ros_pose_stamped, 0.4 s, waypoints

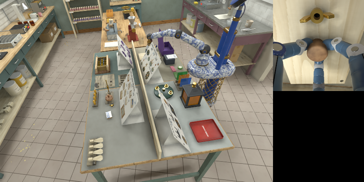R 628 -291 31, 2 -6 -100, 50 87 -5, 15, tips 0 -19 145, 13 8 145, -10 7 145. Base. Camera 961 1433 1095, -6 -72 -70, -99 13 -6
pose: {position: {x: 0.6276, y: -0.2905, z: 0.0313}, orientation: {x: 0.257, y: 0.966, z: -0.028, w: 0.017}}
gripper: {position: 0.0151}
thumb: {thumb_x: 0.0000, thumb_y: -0.0192, thumb_z: 0.1448}
index: {index_x: 0.0127, index_y: 0.0083, index_z: 0.1448}
middle: {middle_x: -0.0103, middle_y: 0.0068, middle_z: 0.1447}
base: {forward: 0.0000, left: 0.0000, turn_left: 0.000}

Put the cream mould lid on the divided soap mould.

pose: {position: {x: 0.6249, y: -0.2909, z: 0.1787}, orientation: {x: 0.261, y: 0.964, z: -0.031, w: 0.027}}
gripper: {position: 0.0002}
thumb: {thumb_x: 0.0000, thumb_y: 0.0024, thumb_z: 0.1331}
index: {index_x: -0.0129, index_y: -0.0083, index_z: 0.1251}
middle: {middle_x: 0.0158, middle_y: -0.0087, middle_z: 0.1240}
base: {forward: 0.0002, left: 0.0000, turn_left: 0.000}
